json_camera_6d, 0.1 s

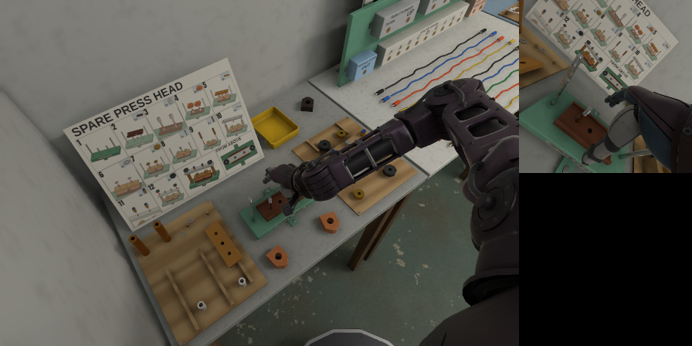R 50 50 792, -1 54 84, -60 -68 43, 81, tips 12 -10 103, 20 89 105, 6 89 106, -8 34 55, -18 33 50. Base. Camera 741, -6 -58 -81
{"arm": {"position": [0.050, 0.050, 0.792], "rotation": [-0.803, 0.497, -0.330, -0.596, -0.681, 0.425], "gripper": 0.081, "thumb": [0.012, -0.010, 0.103], "index": [0.020, 0.089, 0.105], "middle": [0.006, 0.089, 0.106], "ring": [-0.008, 0.034, 0.055], "little": [-0.018, 0.033, 0.050]}, "base": [0.000, 0.000, 0.000]}

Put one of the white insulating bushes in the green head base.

{"arm": {"position": [0.049, 0.047, 0.788], "rotation": [-0.803, 0.497, -0.330, -0.596, -0.681, 0.425], "gripper": 0.081, "thumb": [0.012, -0.006, 0.104], "index": [0.020, 0.086, 0.105], "middle": [0.006, 0.086, 0.106], "ring": [-0.008, 0.034, 0.055], "little": [-0.017, 0.033, 0.050]}, "base": [0.000, 0.000, 0.000]}
